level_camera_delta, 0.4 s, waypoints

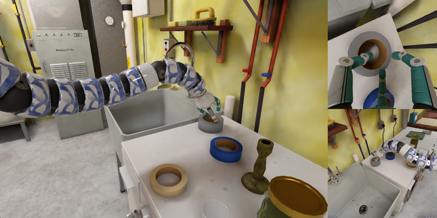R 239 379 808, 52 80 30, 78 -30 -55, 51, tips 0 -33 147, 29 17 147, -29 17 147. Camera 465, 0 40 92, 100 1 0

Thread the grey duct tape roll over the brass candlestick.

R493499500500500500501t500500500i500500500m500500500
